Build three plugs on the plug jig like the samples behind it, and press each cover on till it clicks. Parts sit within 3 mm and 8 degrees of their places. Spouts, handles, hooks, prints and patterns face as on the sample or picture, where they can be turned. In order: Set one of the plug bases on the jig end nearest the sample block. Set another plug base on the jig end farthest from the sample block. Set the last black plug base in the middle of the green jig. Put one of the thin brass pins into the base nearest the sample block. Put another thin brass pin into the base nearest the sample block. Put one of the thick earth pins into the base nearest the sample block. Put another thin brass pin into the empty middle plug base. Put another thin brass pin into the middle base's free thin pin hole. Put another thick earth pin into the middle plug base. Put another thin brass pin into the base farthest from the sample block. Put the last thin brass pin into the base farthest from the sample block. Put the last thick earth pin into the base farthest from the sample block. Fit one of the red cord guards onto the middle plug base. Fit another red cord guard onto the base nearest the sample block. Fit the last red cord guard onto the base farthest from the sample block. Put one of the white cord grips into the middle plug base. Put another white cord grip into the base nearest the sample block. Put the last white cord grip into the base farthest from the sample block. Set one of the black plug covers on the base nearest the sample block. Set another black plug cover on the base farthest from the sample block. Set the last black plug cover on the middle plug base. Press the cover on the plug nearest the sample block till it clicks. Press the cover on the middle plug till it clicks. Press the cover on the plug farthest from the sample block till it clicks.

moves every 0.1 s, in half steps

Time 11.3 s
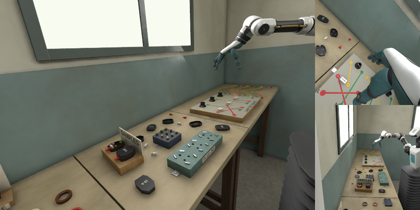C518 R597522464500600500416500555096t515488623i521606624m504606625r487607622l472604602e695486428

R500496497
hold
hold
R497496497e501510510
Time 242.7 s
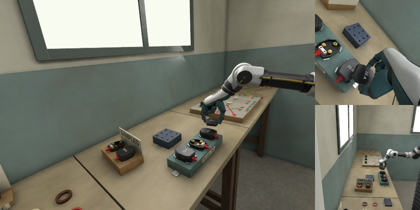C518 R554570401500600500408500540027t515518624i515575625m506545563r490542556l478541551e639527341

R458492457500432500500
R459494456500432500500
R459494456500432500500
R458496457500432500500
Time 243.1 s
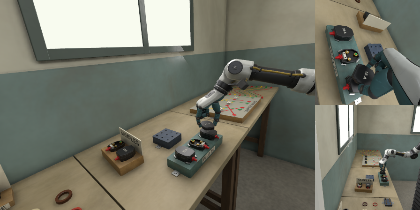C518 R546569392500600500400500494027t515518624i515575625m506545563r490542556l478541551e631525344

R458498457500432500500
R459500459500432500500
R461504457500434500500
R461508457500436500500
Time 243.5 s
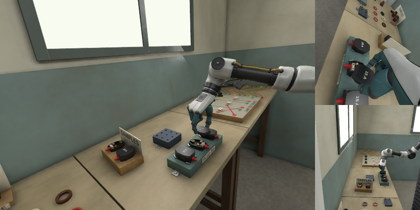C518 R537570384500600500414500449027t515518624i515575625m506545563r490542556l478541551e617522345

R466514463500444500500
R476522473500460500500
R489522483500478500500
R497510491500490500500
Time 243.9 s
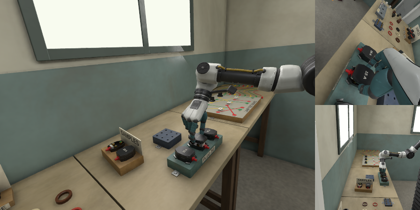C518 R533575379500600500429500429027t515518624i515575625m506545563r490542556l478541551e605519345

R501498499500498500500
hold
hold
R501500499
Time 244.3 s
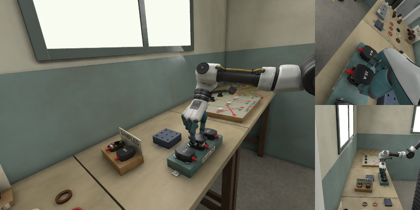C518 R533575379500600500429500429027t515518624i515575625m506545563r490542556l478541551e605518345

R501504499
R501508499
R501508496
R501506496
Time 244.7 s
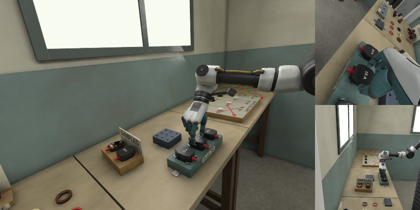C518 R533577379500600500429500429027t515518624i515575625m506545563r490542556l478541551e604518345

R500506497
hold
hold
hold
R503498497t501517497i502483496l500501500
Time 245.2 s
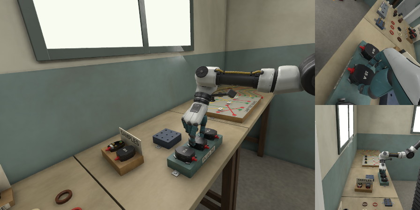C518 R533578379500600500429500429027t515518624i515575625m506545563r490542556l478541551e604518345

Rt500506499i500494499l500501500
Rt500499500i500501500l500499500
R501492496t500497500i500503500l500499500
R501476496t500495500i500505500
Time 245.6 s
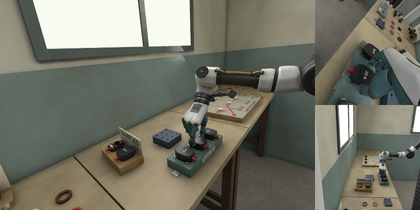C518 R533578379500600500429500429030t515516624i515577625m506545563r490542556l478541551e604518344

R500460497t500493500i500507500m500499505r500499502l500500503
R501468499t500495500m500498507r500498506l501499503
R501484499t500498500i500502500m500499507r500500505l501498506
Rm500500506r500499503
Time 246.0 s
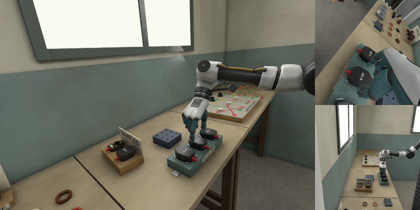C518 R534573379500600500429500429038t515510624i515584625m506543569r490541561l478540555e605519345

Rm500501504r500500502l500500504
Rm500501503r500500502l500500502
Rt505503501i501504500m500500502
Rt531519499i502519497m499499515r500497505l501500501
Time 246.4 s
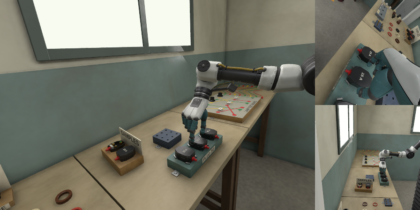C518 R533573379500600500429500429038t516510624i515584625m506544574r490541564l478539559e605519345

Rt551542486i506537489m498528545r499505533l500500516
Rt547562468i508546479m498581544r494545555l492522541
Rt516569456i508533481m499600513r493599531l483564537
Rt489554463i506517488m500573485r494590502l479576510
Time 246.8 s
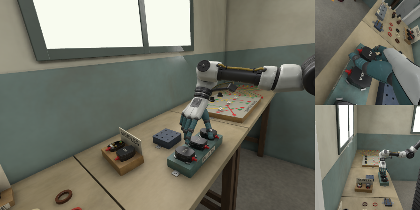C518 R533573379500600500429500429036t575574594i523633607m504618625r486589622l471564602e605519345

Ri504509492l488558484
Rt489508496i500502499m500506495l498520488
Rt497494506i494479516m500480511r500494504l501506495
Rt495479512i490446528m500433515r502457516l502485510
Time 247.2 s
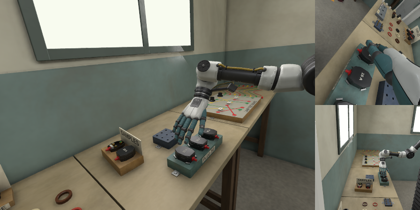C518 R533573379500600500429500429022t557601577i524634607m504641613r483636606l460619589e605519345

Rt486466511i493422520m501406482r505415497l510443511
Rt473458502i498436506m502426456r506418459l516423482
Rt473464494i501466498m501468458r505453451l514443462
Rt481477494i500489498m501494481l509480462
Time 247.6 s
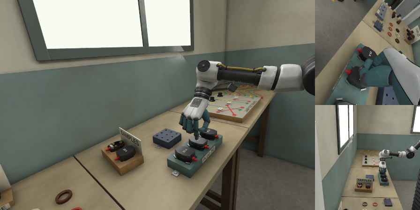C518 R533573379500600500429500429000t532556585i517555627m506544583r489541579l475540577e605519345

Rt490489496m501498493l503498483
Rm501500495r500500494l501501494
R493492490t498498499i500495498
R479482476
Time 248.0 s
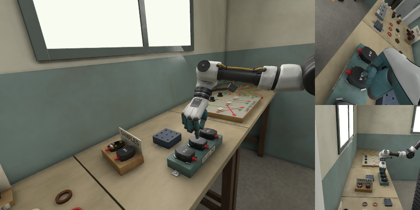C518 R533573379500600500429500429000t522545581i517551625m507544574r490540567l478539560e605519345

R457480456
R435488437500498500500
R434504433
R444516443
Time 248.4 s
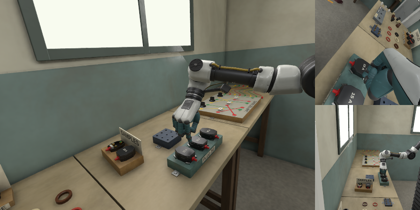C518 R522571368500600499430499429000t522545581i517548624m507544574r490540566l478539560e597518337

R468522464
R486520483501498501500
R499516496
R501514499
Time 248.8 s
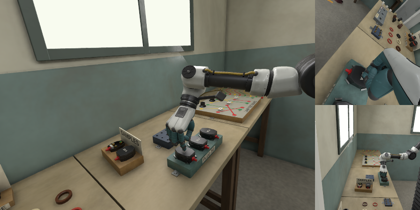C518 R517575364499600499431499428000t522545581i517547624m507544574r490540566l478539560e593517335

R503520500i499505502
R504526499i499505502
R507528501i499504502
R507528501i499504502
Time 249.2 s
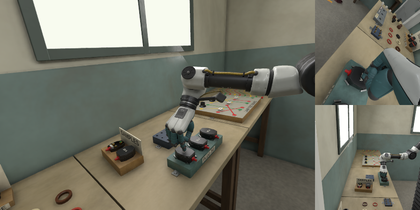C518 R516576363498600500431499428000t522545581i518543623m507544574r490540566l478539560e592516335

hold
hold
R508514503i499508502
R508502503i499508503
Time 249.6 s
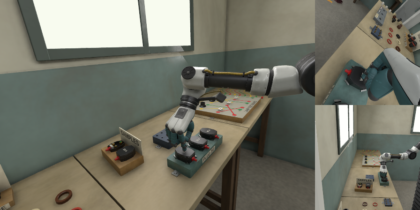C518 R517576363499600500431499428000t521544580i518544623m507544574r490540566l478539560e592516335

R506492500i499508502
R506482500i499506502
R515474510
R531470526i499500500
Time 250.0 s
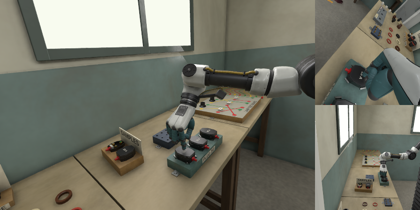C518 R518573365500600500431500428000t522544580i517551625m507544574r490540566l478539560e594518335

R553480549i500498499
R569492567
R565508563i500499500
R548518546
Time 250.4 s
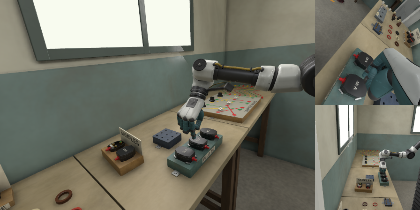C518 R530572377499600500431500428000t522544580i517549625m507544574r490540566l478539560e602518343

R524522521i500499500
R507518504
R500514497
R501518496
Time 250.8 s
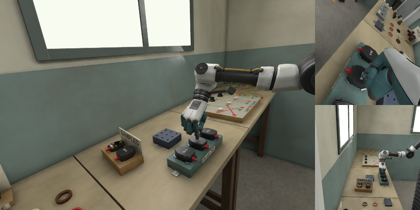C518 R532575380499600500431499428000t522544580i518546624m507544574r490540566l478539560e603518345

R504524499i500503501
R504528499i499504501
R506528500
Ri499506502
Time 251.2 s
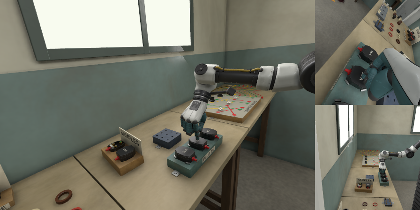C518 R532576379498600500431499428000t521543580i518543623m507544574r490540566l478539560e603517345

Ri499508503
Ri498509503
Ri499506502
R507520501i498508503
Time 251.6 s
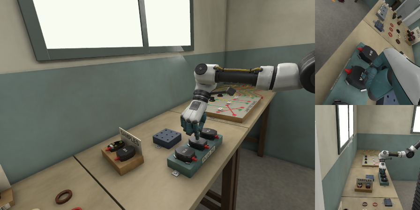C518 R532575379498600499431498428000t521544580i518544623m507544574r490540566l478539560e602517346

R507508501i498509503
R506498500i498509503
R503488497i498508502
R508480503
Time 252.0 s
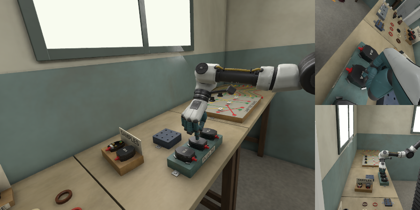C518 R533575380500600499431499428000t522544580i517551625m507544574r490540566l478539560e604518345

R520470517i500501500
R539474537i500498499
R563484558i500498500
R569502564i500501500
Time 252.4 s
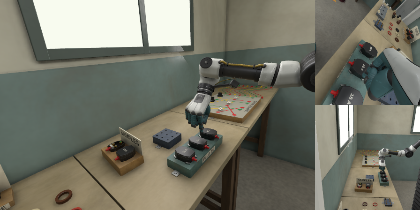C518 R540571387500600500431500428000t522544580i517547624m507544574r490540566l478539560e610517351

R558514556i500501500
R532520533
R514518511i500498500
R503516497
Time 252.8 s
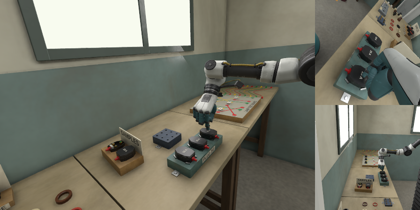C518 R548575396500600499431499428000t522544580i517548624m507544574r490540566l478539560e613514356

R500516494i500499500
R503520497i500502501
R506526500
R506528500i499505502
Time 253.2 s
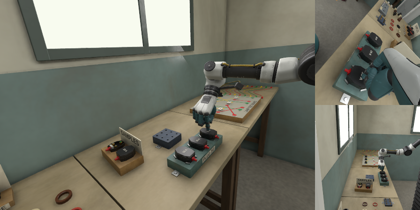C518 R547575395499600500431499428000t521544580i518543623m507544574r490540566l478539560e611514356

Ri499506502
hold
hold
R507514499
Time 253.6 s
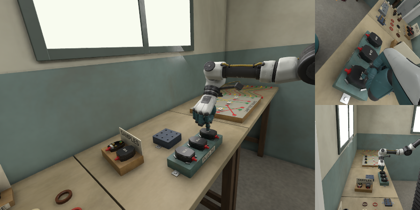C518 R547576395498600500431499428000t521544580i518544623m507544574r490540566l478539560e611513356

R507502499i498506502
R506492497i498507502
R501480496i498507502
R500454494i499506502
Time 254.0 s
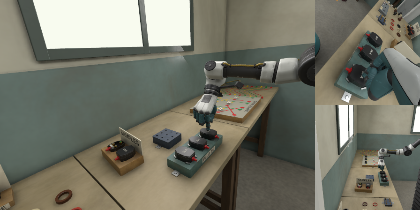C518 R548574396500600499431499428000t522544581i517549625m507544574r490540566l478539560e613514356

R500430494i500501500
R501426496i500497499
R500438497
R500462497i500498499
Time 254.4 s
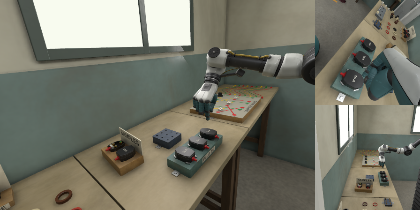C518 R548562395499600500431500428000t522544580i517549625m507544574r490540566l478539560e617514358

Ri500499500
hold
Ri500499500
Ri500499500
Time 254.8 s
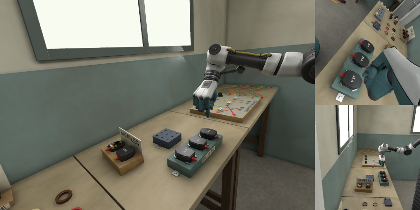C518 R548560396500600500431500428000t522544580i517548625m507544574r490540566l478539560e617514358

Rt499500502i500503501m500500501
Rt499498517i499517504m499500512r500499505l500499501
Rt496481538i498536504m498510532r500501524l501497514
Rt495458540i502543501m498539546r498527550l499510538
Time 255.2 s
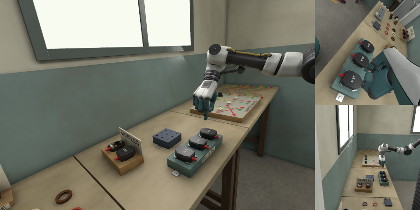C518 R548560395500600500431499428011t519535611i516575629m505548599r490539584l479536570e617514358

Rt495448522i504537496m498559535r498555548l494543545
Rt498464505i504524495m500550516r498563526l493563526
Rt499482497i503513496m500524501r500534505l497547505
Rt500494499m500508500r500517498l499525493
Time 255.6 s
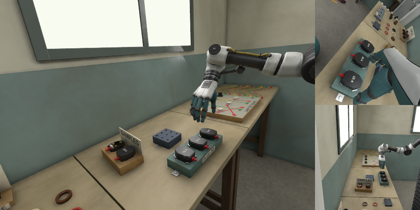C518 R548560395500600500431499428096t515490623i520601626m504604625r488600623l472597606e617514358

Rm500503500r500507498l500510495
Rt500499500
hold
hold
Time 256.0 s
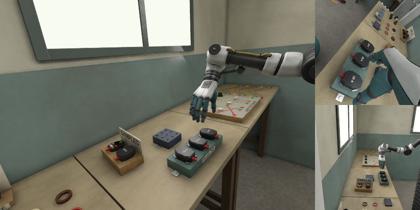C518 R548560395500600500431499428096t515488623i521601626m504606626r487607621l472604602e617514358

hold
hold
hold
hold
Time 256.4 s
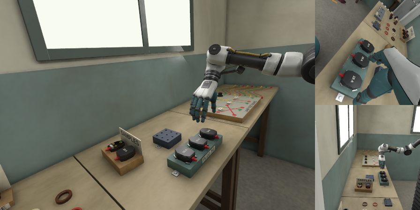C518 R548560395500600500431499428096t515488623i521601626m504606626r487607621l472604602e617514358

hold
hold
hold
hold
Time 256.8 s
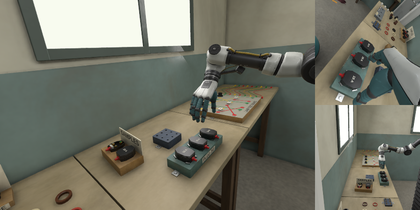C518 R548560395500600500431499428096t515488623i521601626m504606626r487607621l472604602e617514358

done
